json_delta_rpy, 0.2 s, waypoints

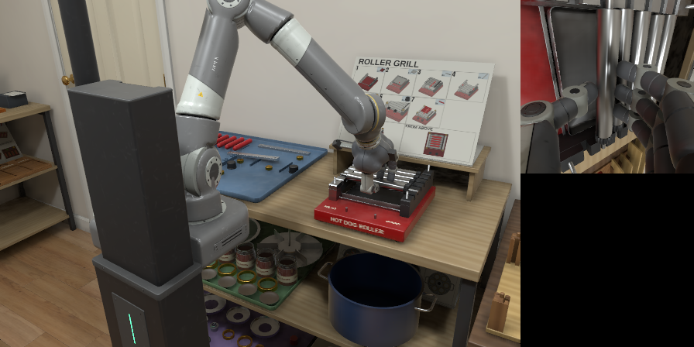R 501 -264 101, 56 8 -82, 83 3 56, 18, tips 0 -23 175, 30 18 178, 0 18 177, -30 18 177. Base. Camera -592 -725 620, 72 58 -39, 61 -79 -5

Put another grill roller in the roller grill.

{"arm": {"position": {"x": -0.4, "y": 1.8, "z": -6.6}, "rotation": {"roll": -2.4, "pitch": -0.4, "yaw": 0.0}, "grip": 0.02, "thumb": {"thumb_x": 0.0, "thumb_y": 21.8, "thumb_z": -9.3}, "index": {"index_x": 0.0, "index_y": -12.9, "index_z": -5.0}, "middle": {"middle_x": 0.0, "middle_y": -10.8, "middle_z": -3.6}, "ring": {"ring_x": 0.0, "ring_y": -12.8, "ring_z": -4.8}}}
